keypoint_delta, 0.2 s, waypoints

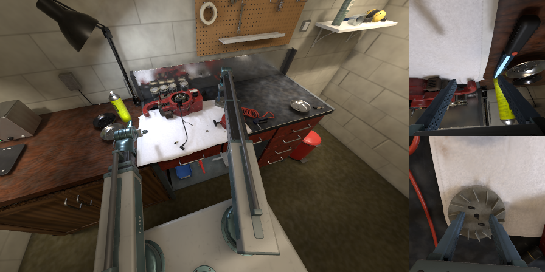R 144 695 953, -1 100 6, -98 0 -19, 48. L -386 625 533, -23 71 67, -95 0 -32, 80. Camera 741, 0 77 63, 100 0 0

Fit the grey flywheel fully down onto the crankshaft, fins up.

R500500500522500504478500495 L500499501500502498500503498
